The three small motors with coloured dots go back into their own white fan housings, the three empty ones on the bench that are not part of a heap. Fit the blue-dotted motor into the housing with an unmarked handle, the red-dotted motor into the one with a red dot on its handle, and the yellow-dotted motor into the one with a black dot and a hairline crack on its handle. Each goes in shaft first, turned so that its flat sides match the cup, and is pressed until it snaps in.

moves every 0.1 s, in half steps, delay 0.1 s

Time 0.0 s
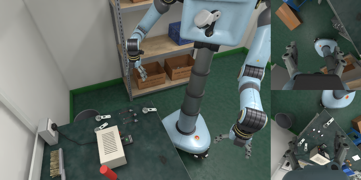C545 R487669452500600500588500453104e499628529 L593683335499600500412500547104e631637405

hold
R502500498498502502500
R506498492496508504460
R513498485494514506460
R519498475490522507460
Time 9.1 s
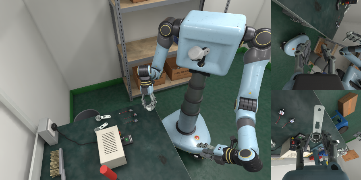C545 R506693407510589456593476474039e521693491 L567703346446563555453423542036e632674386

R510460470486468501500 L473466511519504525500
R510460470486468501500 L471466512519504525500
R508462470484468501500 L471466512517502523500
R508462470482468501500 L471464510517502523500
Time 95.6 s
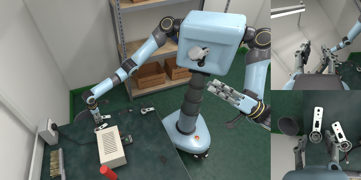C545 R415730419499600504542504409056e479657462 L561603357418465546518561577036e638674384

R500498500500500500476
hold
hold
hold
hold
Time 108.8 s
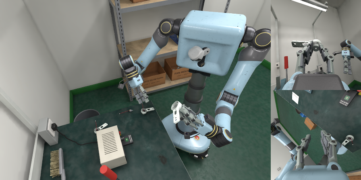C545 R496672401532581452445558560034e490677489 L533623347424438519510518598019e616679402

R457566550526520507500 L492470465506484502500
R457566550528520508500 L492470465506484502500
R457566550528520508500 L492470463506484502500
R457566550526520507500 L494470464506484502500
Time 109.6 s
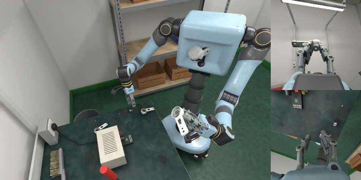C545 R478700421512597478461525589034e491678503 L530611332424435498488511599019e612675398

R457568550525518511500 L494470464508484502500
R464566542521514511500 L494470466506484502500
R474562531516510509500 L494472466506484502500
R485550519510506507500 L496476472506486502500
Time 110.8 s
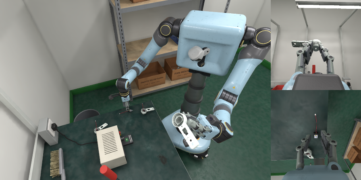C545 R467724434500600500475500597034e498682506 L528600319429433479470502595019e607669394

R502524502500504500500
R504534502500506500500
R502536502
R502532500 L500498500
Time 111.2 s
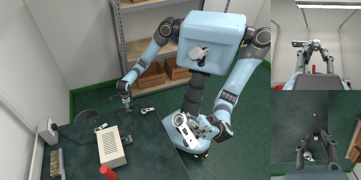C545 R467729434500600500478500598034e500684506 L528600319429433479470502595019e607669394

R500524500
R500514500
R500506502
hold
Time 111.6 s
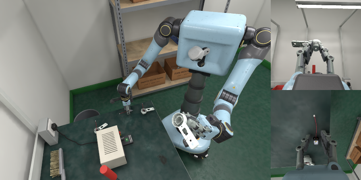C545 R467735434500600500479500598034e503685505 L527600319429433479470502595019e607669394

hold
R502500500500500500479
hold
hold
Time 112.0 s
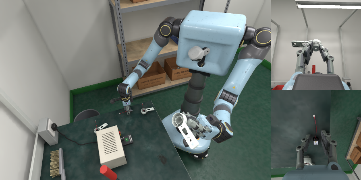C545 R467735434500600500479500598034e503685505 L527600319429433479470502595019e607669394

R500498500
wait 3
R500500500500500500490
hold
hold
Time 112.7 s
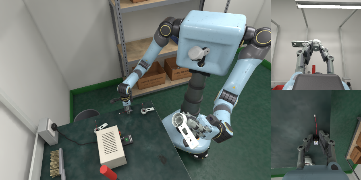C545 R467735434500600500479500598020e503685505 L527600319429433479470502595019e607669394

hold
hold
hold
hold
R500490502
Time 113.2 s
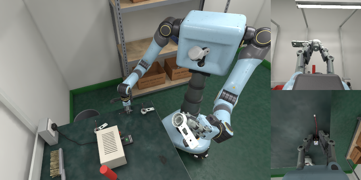C545 R467735434500600500479500598019e503685505 L527600319429433479470502595019e607669394

R500480502
R502466500
R502452494498500498500
R507440480492498498500
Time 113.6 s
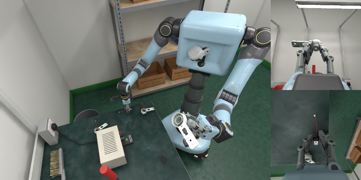C545 R467728434500600499479501598019e500683506 L528600319429433479470502595019e607669394

R512432465486496497500
R517426449478492497500
R520424437474490497500
R522422431472490498500
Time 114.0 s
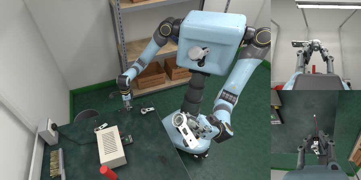C545 R471712423502599485474515595019e496681503 L528600319429433479470502595019e607669394

R524420429472490498500
R524420431472490498500
R522422431472490498500
R522422431470490498500
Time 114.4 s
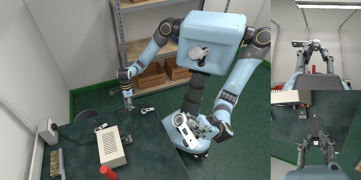C545 R476695408505594465467534588019e494680494 L527600319429433479470502595019e607669394

R522420431470490498500
R524418431470490500500
R524418431472490502500
R522420431472490502500
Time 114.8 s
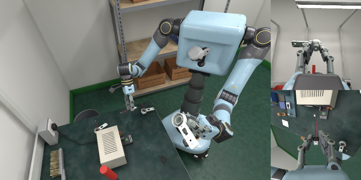C545 R480679395508585448462550577019e494679486 L527600319429433479470502595019e607669394

R522420431472490502500
R524418433472490502500
R524418433472492502500
R522418431470492502500
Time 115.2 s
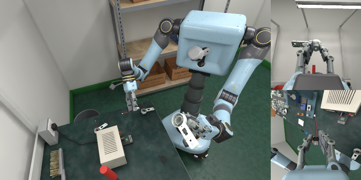C545 R486659377512571431455566560019e497677468 L527600319429433479470502595019e607669394

R522418433470490502500
R524418433472490504500
R524418433472492504500
R524416433472492504500
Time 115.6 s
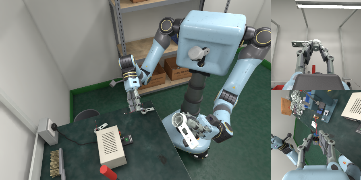C545 R491641362516556418449575542019e502672454 L527600319429433479470502595019e607669394

R522418435472492504500
R522418435472492504500
R524418435472492504500
R524418435472492504500
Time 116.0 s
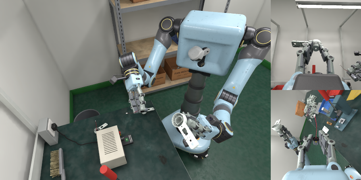C545 R496623348520539410444580522019e506665441 L527600319429433479470502595019e607669394

R522418435472494504500
R522416435472494506500
R524418435472492506500
R524418435472492506500
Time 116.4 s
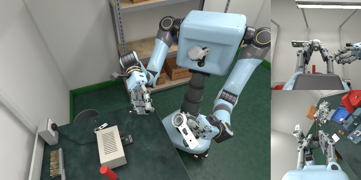C545 R502605333525520405440580502019e511656431 L528600319429433479470502595019e607669394

R522418437474494505500
R523420439474494505500
R525428443476496505500
R526452457480498505500
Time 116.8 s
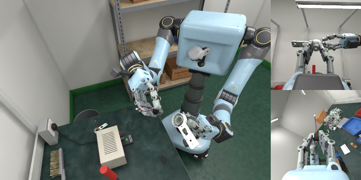C545 R507588319529503404437576484019e514645422 L527600319429433479470502595019e607669394

R527478476486498503500
R524498493
R516508503
R508508502
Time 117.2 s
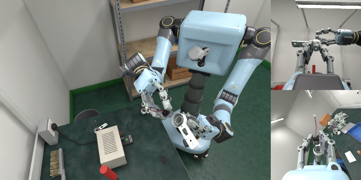C545 R512586316530498405437574478019e518644421 L528600319429433479470502595019e607669394

hold
R502500502
hold
R502500502
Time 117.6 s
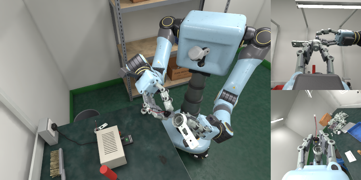C545 R512587316530498405437574478019e519645421 L528600319429433479470502595019e607669394

R504506498500496504500
R508514496502492508500
R514518497505490512500
R518520499505490516500
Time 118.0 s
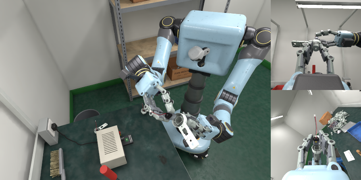C545 R514589315534500406434572477019e518645421 L527600319429433479470502595019e607669394

R518516501503492514500
R514510501504494508500
hold
R502500502
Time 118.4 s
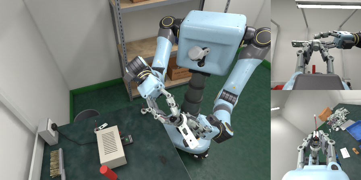C545 R517592315539506408430567475019e519644421 L528600319429433479470502595019e607669394

hold
hold
R502500502
R504502502
R504502504
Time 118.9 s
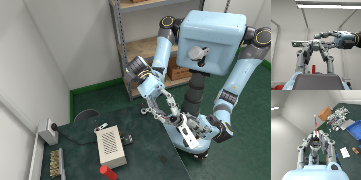C545 R517592315539506408430567475019e519644421 L527600319429433479470502595019e607669394

R504502502
R504500500
R504500500
R504498500
